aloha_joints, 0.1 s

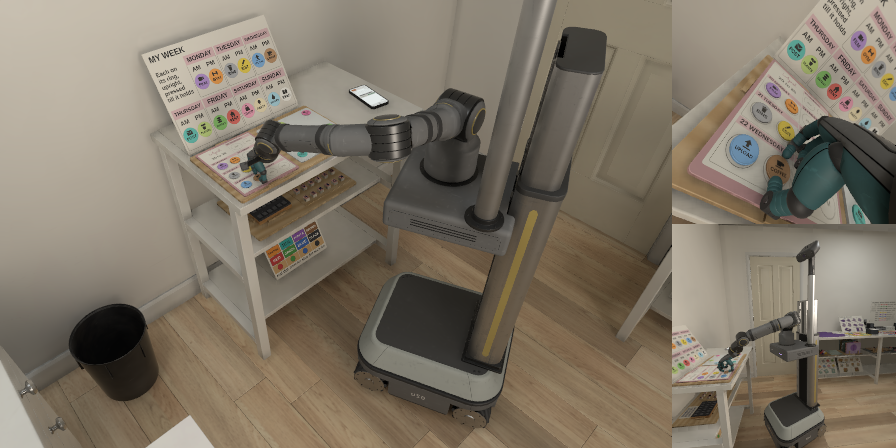R joints -75 76 -71 93 52 40 39, 546 146 18, 0 0 -100, 79 -62 0, 15, tips 13 19 91, 15 56 92, 5 36 57. Torso joints 502. Base. Camera -86 1085 877, 29 -67 -68, -92 -39 -1
[-1.303, 1.320, -1.246, 1.617, 0.907, 0.690, 0.678, 0.18, 0.013, 0.019, 0.091, 0.015, 0.056, 0.092, 0.005, 0.036, 0.057, 0.502, 0.000, 0.000, 0.000]

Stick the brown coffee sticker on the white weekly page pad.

[-1.306, 1.319, -1.245, 1.622, 0.908, 0.688, 0.678, 0.19, 0.013, 0.018, 0.091, 0.015, 0.057, 0.092, 0.005, 0.036, 0.057, 0.502, 0.000, 0.000, 0.000]
